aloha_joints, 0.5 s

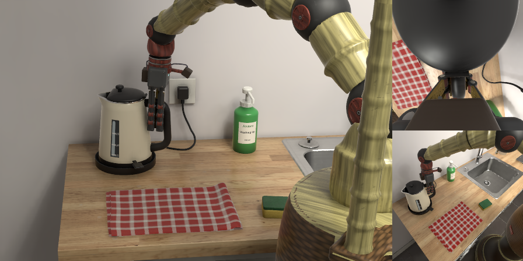R joints 19 52 20 50 4 56 -52, 784 -237 1042, 4 4 -100, 52 -85 -1, 17. Torso joints 409. Camera -362 1112 1746, 55 -74 -38, -80 -60 2
[0.324, 0.902, 0.349, 0.880, 0.061, 0.974, -0.909, 0.13, 0.409]

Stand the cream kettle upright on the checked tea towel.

[0.333, 0.811, 0.362, 0.939, 0.101, 0.964, -0.936, 0.00, 0.409]
